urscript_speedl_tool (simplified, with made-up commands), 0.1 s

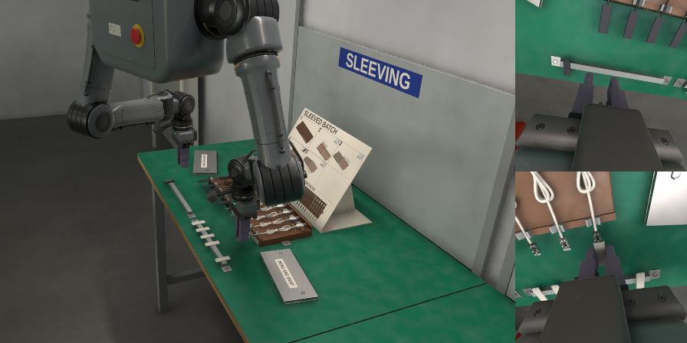R -14 771 1258, 0 100 0, 41 0 -91, 15. L -226 694 1589, 0 100 0, 41 0 -91, 23. Base. Camera 809, 2 41 91, 100 -4 0

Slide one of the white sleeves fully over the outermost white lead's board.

right: speedl(in_tool([0.033, 0.000, 0.001, 0.00, 0.00, 0.00]), a=5)
right: rq_move(254)
left: speedl(in_tool([0.000, 0.000, 0.000, 0.00, 0.00, 0.00]), a=5)
left: rq_move(192)
set_base([0.000, 0.000, 0.00])
